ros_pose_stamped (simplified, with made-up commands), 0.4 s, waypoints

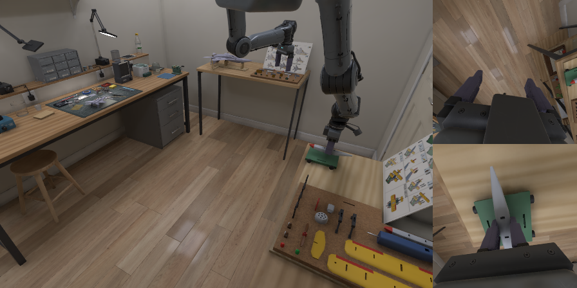R 400 -123 889, 0 0 -100, -79 -61 0, 25. L 448 383 1144, 0 0 -100, 0 -100 0, 94. Base. Camera -464 -789 1534, 33 77 -55, 92 -38 1
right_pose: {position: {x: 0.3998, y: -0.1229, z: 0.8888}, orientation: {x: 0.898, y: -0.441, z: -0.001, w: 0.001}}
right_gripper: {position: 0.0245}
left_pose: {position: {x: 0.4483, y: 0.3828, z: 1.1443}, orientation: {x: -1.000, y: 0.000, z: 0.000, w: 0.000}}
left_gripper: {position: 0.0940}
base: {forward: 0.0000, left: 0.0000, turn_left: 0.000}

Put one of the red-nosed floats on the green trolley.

right_pose: {position: {x: 0.4224, y: -0.0830, z: 0.8798}, orientation: {x: 0.899, y: -0.437, z: 0.001, w: 0.004}}
right_gripper: {position: 0.0001}
left_pose: {position: {x: 0.4484, y: 0.3829, z: 1.1444}, orientation: {x: -1.000, y: 0.000, z: 0.000, w: 0.000}}
base: {forward: 0.0000, left: 0.0001, turn_left: 0.000}
